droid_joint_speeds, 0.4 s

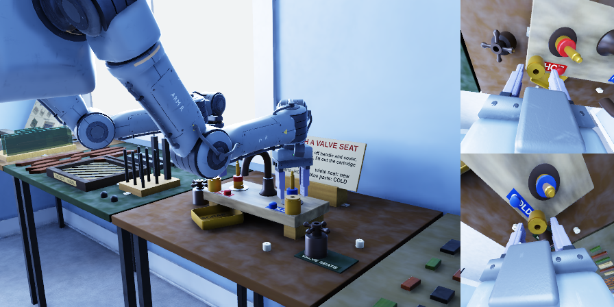R joints 31 -5 3 68 -36 -100 -23, 588 -169 126, 0 0 -100, 86 -51 0, 54. L joints 31 -5 -16 68 23 -100 -6, 590 131 132, 1 0 -100, 0 -100 0, 54. Torso joints 601. Base. Camera -304 -852 496, 68 70 -23, 71 -70 -4

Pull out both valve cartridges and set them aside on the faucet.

[0.08, 0.00, -0.15, -0.05, 0.36, 0.08, 0.47, 0.55, 0.14, -0.11, 0.00, -0.19, -0.01, 0.10, 0.05, 0.58, 0.000, 0.000, 0.000, 0.000]
